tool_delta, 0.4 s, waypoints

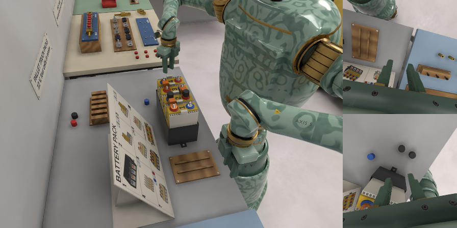R -9 603 967, -1 100 -1, 62 1 79, 36. L 169 557 388, 0 100 0, 24 0 -97, 32. Base. Camera 772, 1 68 74, 100 -1 0

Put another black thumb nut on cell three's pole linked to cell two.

R517557611499501477500 L500500500500500500500 B500500500
